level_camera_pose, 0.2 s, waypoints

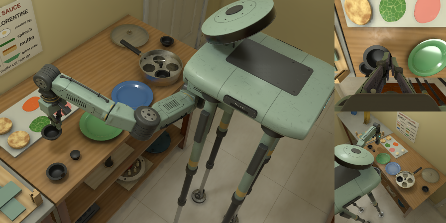R -331 1085 858, 0 100 0, 59 0 81, 3. Base. Camera 1226, 7 75 66, 100 -9 0
R417771464500600500559500581003 B500500500

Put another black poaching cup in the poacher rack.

R418772465500600500559500581000
